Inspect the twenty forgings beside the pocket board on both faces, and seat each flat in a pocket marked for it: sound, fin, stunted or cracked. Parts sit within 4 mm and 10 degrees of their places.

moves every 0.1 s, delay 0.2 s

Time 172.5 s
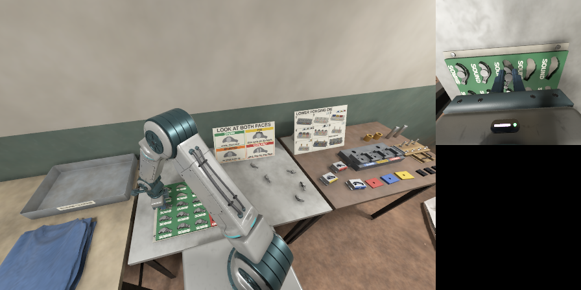C543 R431690335500600501475500597017e474556316

hold
R498498499498499507500
R496498499496499513500
R498497500495499515500
R497497500495499515500
R497498499496499516500
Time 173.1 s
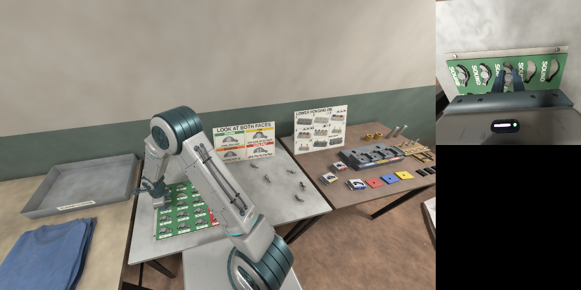C543 R430689335488599497474500596017e481556322

R499498499496499515500
R499497500496499512500
R499498500497500509500
R500499499498500505500
hold
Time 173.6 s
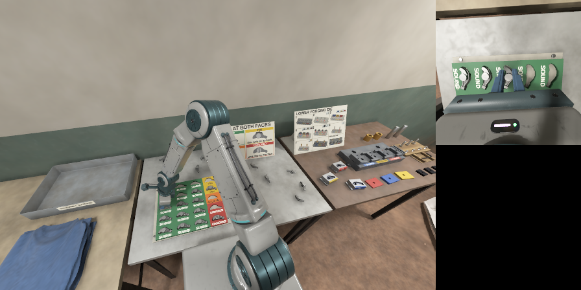C543 R429688335464593490472500596017e497559336

hold
hold
R501504500502502494500
R501507500503503487500
R500507499504502484500
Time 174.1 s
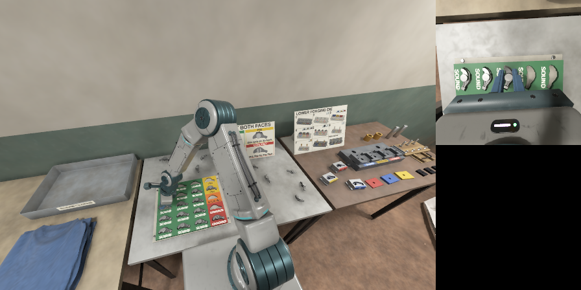C543 R429688335462592489472500596017e496559335

R501506500505501484500
R501506500504500487500
R500505500503500491500
R500502500501500495500
hold
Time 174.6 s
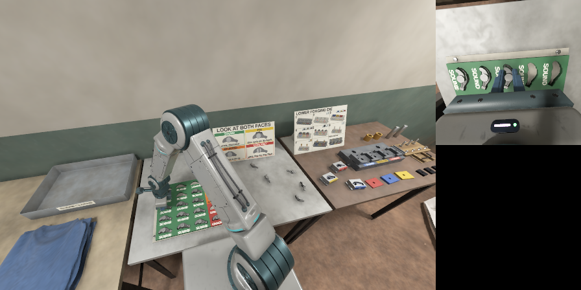C543 R430692335486599496475500597017e478557321

hold
hold
R500500500500500500525
hold
hold
hold
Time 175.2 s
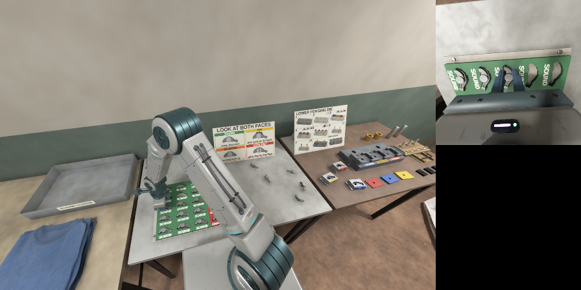C543 R429692334489599497475500597032e477558320

R501496500500499500500
R501490500
R507486502498495501500
R518486504496489503500
R530489507494485505500e547496531
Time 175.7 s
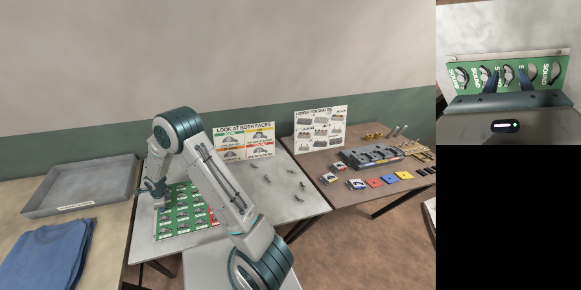C543 R430689335489599496473501596042e480555321

R540492510493484506500
R546494512493485507500
R548495513494485508500
R549496513494486507500
R549496514494487506500e565510519
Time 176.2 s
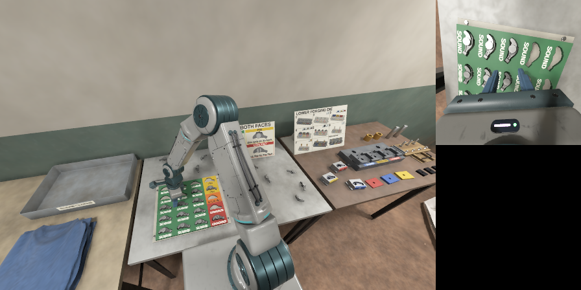C543 R449684340482597482448506585042e510555337

R549497514495488506500
R550497515496488506500
R550497515496488505500
R550497516496488504500
R550498516496488504500e545513499
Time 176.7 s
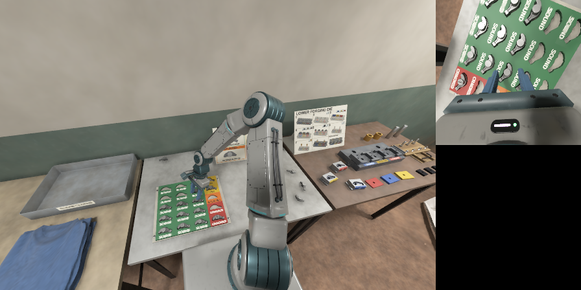C543 R477682348477592469428506569042e542560343

R550498515496488503500e541513497
R551498515496488503500e535512496
R550498516497488502500e530511495
R551499517497488502500
R551499516497488502500
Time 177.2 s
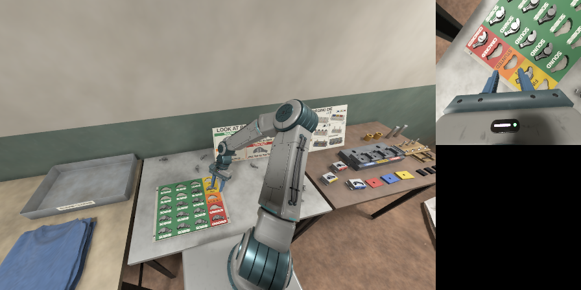C543 R504681356479588457414504551042e563566341

R551499516497488501500
R551499516497488500500e517512499
R551499517497488500500
R551500517497488500500
R551501517497487500500
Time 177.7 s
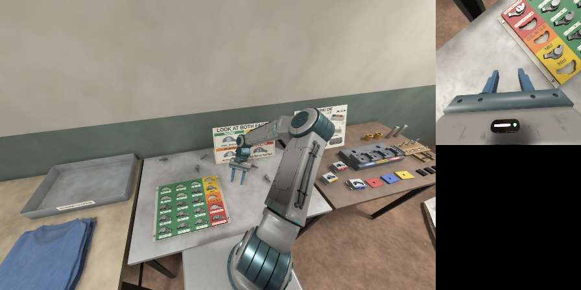C543 R533680365487585449405504530042e574572339

R551502517497486500500e510517503
R552503517497486500500e510520505
R552505517496486500500e507522507
R546506515495486501500e503523509
R536509512495487501500e501523509
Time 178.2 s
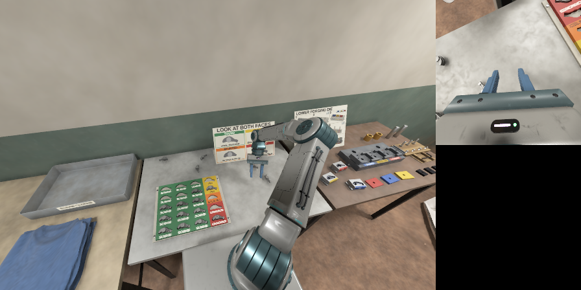C543 R561681375500581442400504506042e579582341

R525509508496489501500
R512508505497492502500
R504506502498496501500
hold
R500501500500499500500
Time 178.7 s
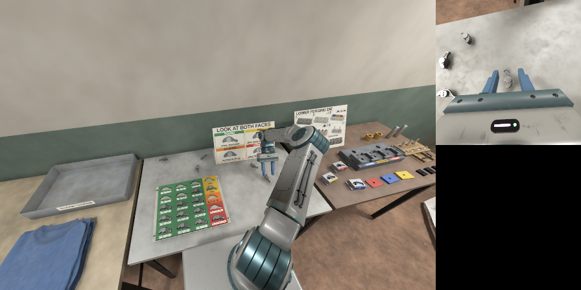C543 R575685379509577436401500486042e579591345

hold
hold
R499507502496500499500
R498513504492500499500
R498517504490500498500
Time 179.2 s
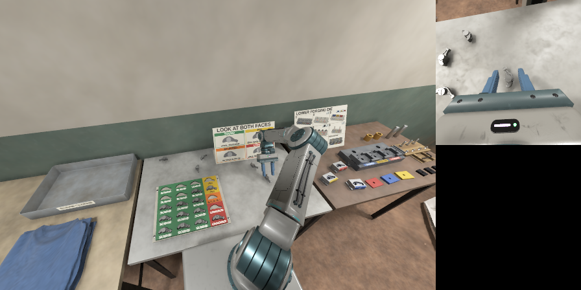C543 R576685380510576436401500485042e578593346

R499516501490499498500
R499513499491499499500
R500510500494500499500
R500505500497500499500
hold
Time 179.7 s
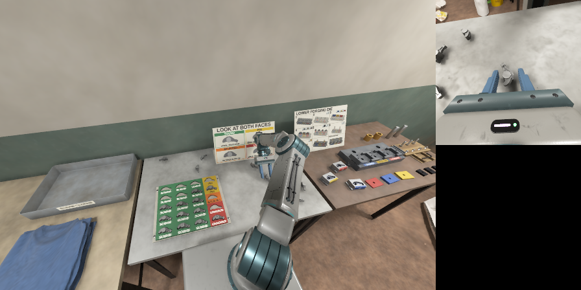C543 R575693381512564424401500485042e572608353

hold
hold
R500500500500500500476
hold
hold
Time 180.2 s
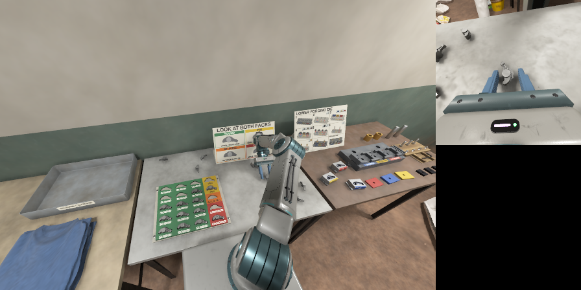C543 R575694381512562423401500485042e571609353

hold
R500499500
R500492500
R500484500501500499500
R500481501506501497500
R499482502512501495500
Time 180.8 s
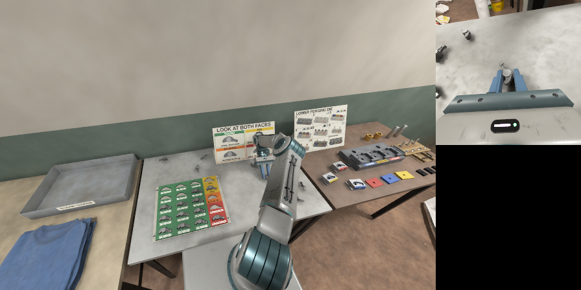C543 R575692381512562423401500485023e571606352

R496485502516501494500e509459485
R493487502517501493500e507460484
R492489502518501493500
R490489503518501493500
R488490503518501493500
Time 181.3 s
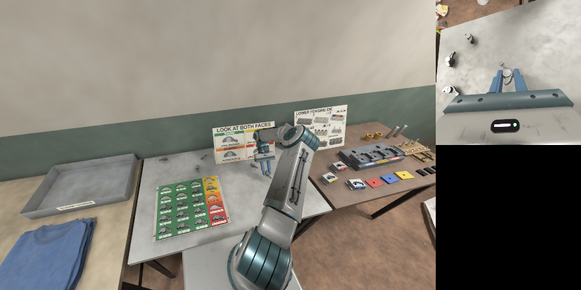C543 R573684382519578441402515488023e574585345

R487491503518501494500
R486492503518501494500
R486492503518501494500
R484493504518501495500
R483494504518502495500e486477489
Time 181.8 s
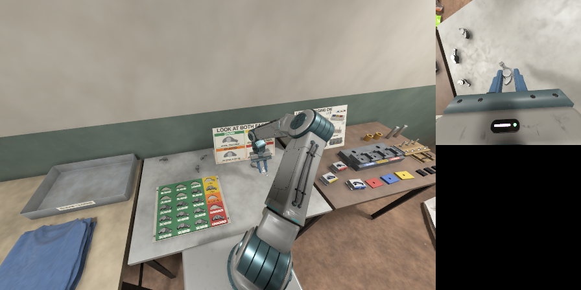C543 R566679383529591470405530497023e569566338

R483495505518502496500
R482496505518502496500
R481497506518503496500
R479497506519503497500
R479498507519504498500
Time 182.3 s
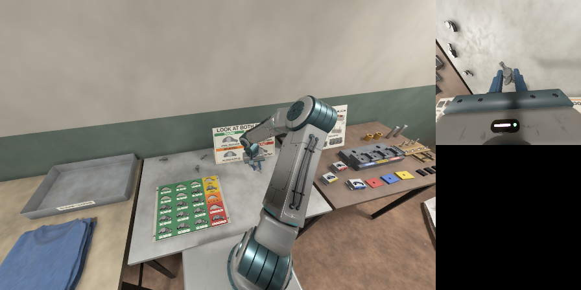C543 R557677386537593501408536512023e558555334

R479499506518504498500e477492501
R478502507518504499500
R477503508519504500500
R477504508519505500500
R478505508519505500500
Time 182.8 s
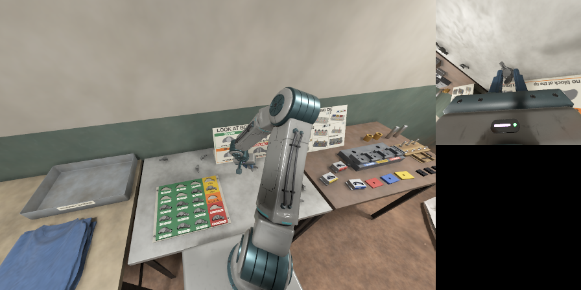C543 R545677390541586530410532531023e545551335

R479506509519505501500
R479508509519504502500
R480510509519504503500
R483511508519504503500
R489512506518503502500
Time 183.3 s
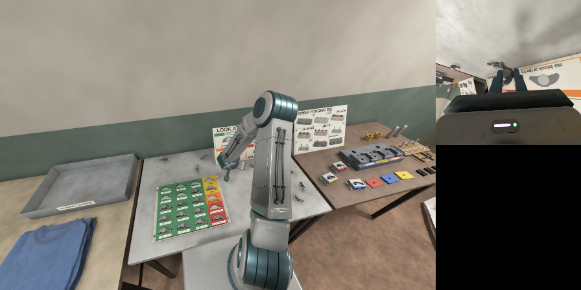C543 R533680395543572555413516547023e539560343

R493513504517502501500
R495514499511501501500
R494514493503501501500
R493512488498500501500
R492511486495500503500
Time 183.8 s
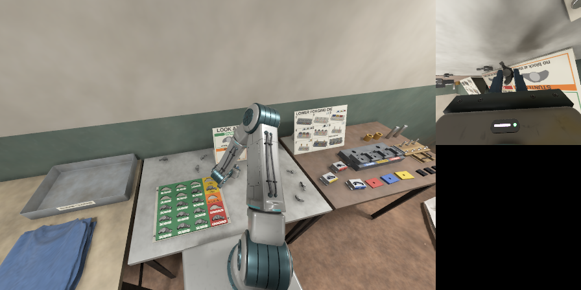C543 R528688396543557570415499553023e535573352

R492512486490500506500
R493514487486500509500
R495510491484500510500
R496506494483500510500
R497503496483500511500
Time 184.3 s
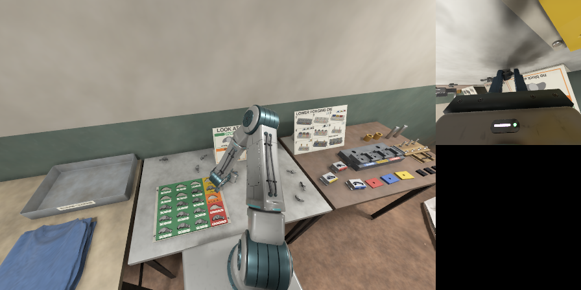C543 R524694389537571560415500553023e539571351

R498503497483500511500
R499503498485500509500
R499503498488500507500
R499502499493500505500
R500502499497500502500
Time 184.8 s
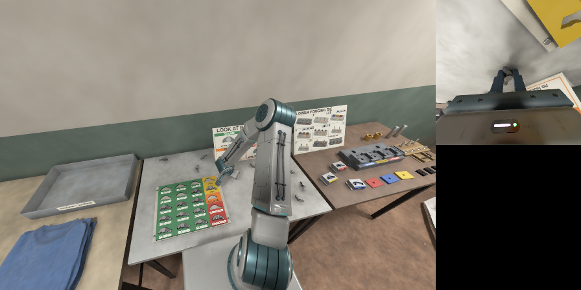C543 R523695388523590537415500553020e545564345

hold
hold
R500503500495500503522
R501503500490500506500e512502498
R502502502488500507500
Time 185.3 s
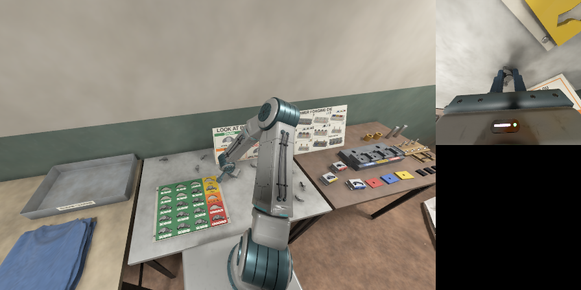C543 R523695388520593532415500553020e546563345

R501500502488500507500
R500500501488500508500
R500500500488500508500
R500500500489500507500
R500500500492500505500
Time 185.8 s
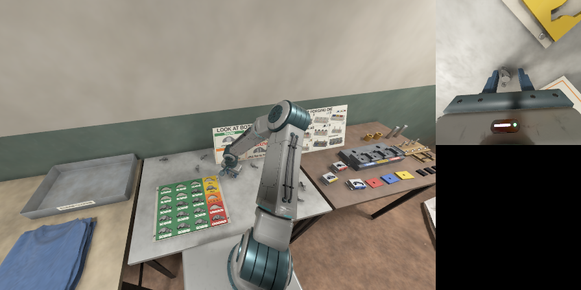C543 R523695388507599511415500553042e559568344

R500500500496500503500
hold
hold
hold
R502500501
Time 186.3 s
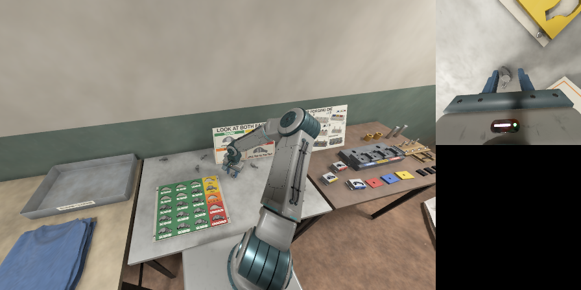C543 R523695388500600501415500553042e564572344

R505500502
R506500503
R504500502
hold
hold
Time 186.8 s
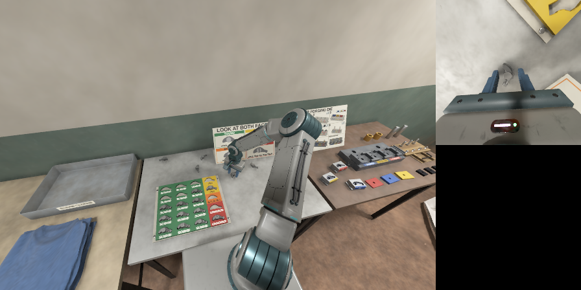C543 R525695389500600501415500553042e565573344

hold
R500500500499500500460
R500500500499500500460
R500500500500500500476
hold
R500496500
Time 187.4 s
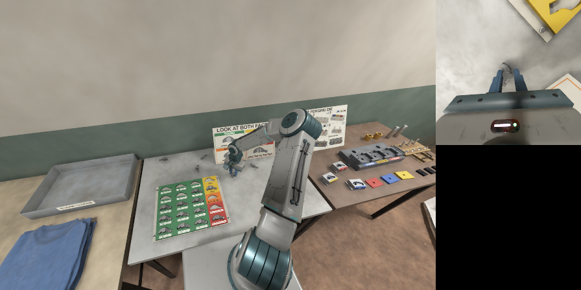C543 R525695389500600500415500553023e566573344

R500488500
R497482499500503500500
R491480497500509500500e496487494
R482483495500514500500e488487497
R471487492500517500500e479487500
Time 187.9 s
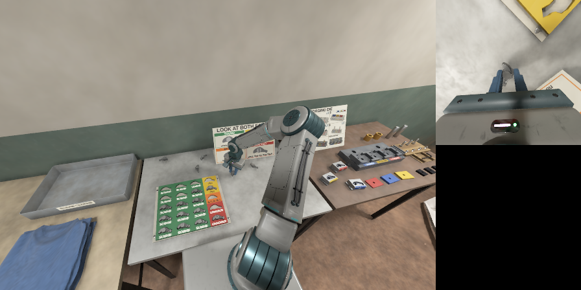C543 R523689388500600500419500558023e565568341

R463491489500519500500e472488503
R461494488500519500500
R461496489500519500500
R461497488500518500500
R462498488500518500500e469495503
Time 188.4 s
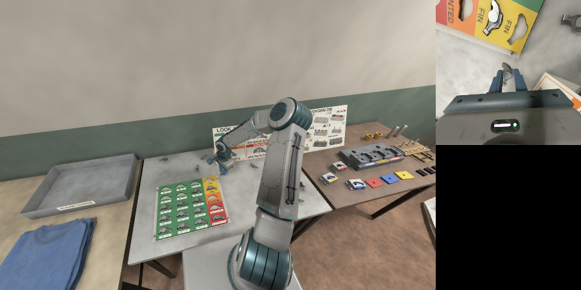C543 R504684383500600501443500582023e550562343

R464502489500519500500e470498504
R471506491500517500500e472501504
R481509494500514500500e479503504
R491510497500509500500e488505504
R498511499e494506504
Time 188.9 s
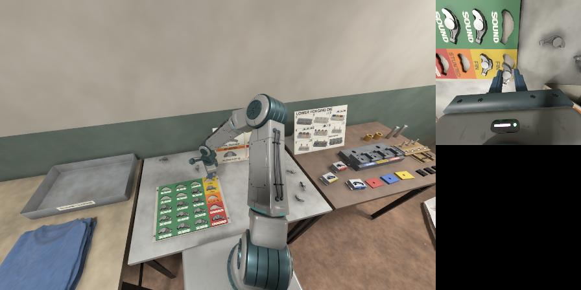C543 R488686378501600500472500596023e535561344

R500508500501501500500e497504503
R500503500e499501501
hold
hold
hold
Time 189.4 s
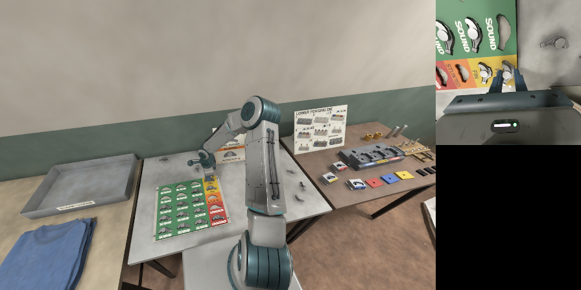C543 R487689377501600501476499597023e532563346

R501504501500499500500
R501508502499498500500
R501508502
R501506501500499500500
R500503500
hold
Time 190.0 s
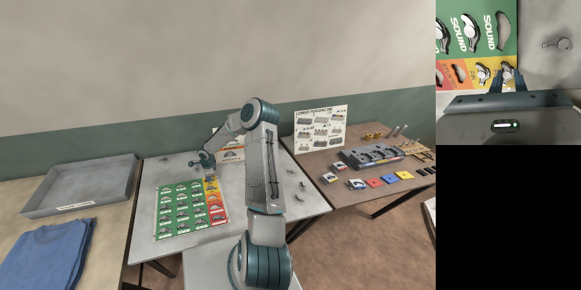C543 R487693378501600501474500597023e532565347

hold
hold
R500499500500500500518
hold
R500500500
hold
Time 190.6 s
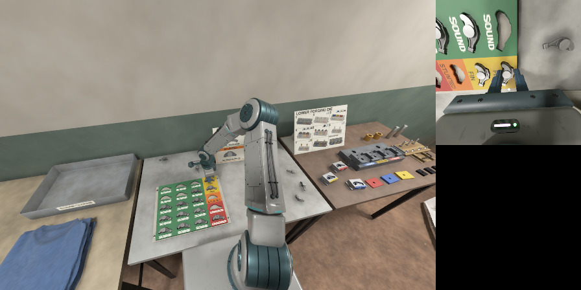C543 R487693378501600501474500596041e532565347

R500496500
R500488500
R512484501500501500500
R534486504500504500500
R551490507499505499500e535491489
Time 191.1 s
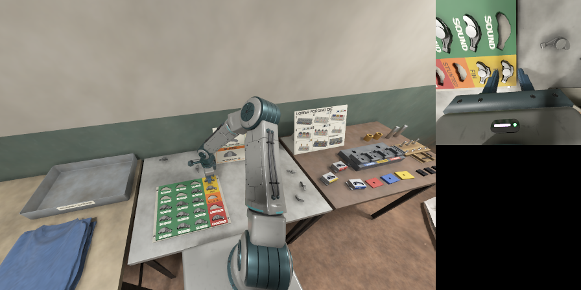C543 R489689378501600501474499597041e534562345

R555493508499504499500e538495490
R555496507499504499500
R555497507499504499500
R555498507499503499500e533500490
R555499508499503499500e534502489
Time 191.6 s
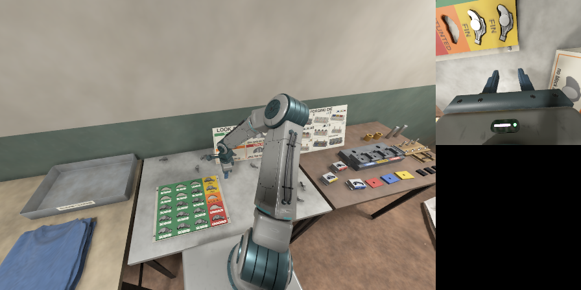C543 R518685382502600499482501598041e552559339

R555499507499504500500e532504488
R555499507500504500500e530504488
R555499507500504500500e529504488
R555499507500504499500e528506488
R555499506500504499500
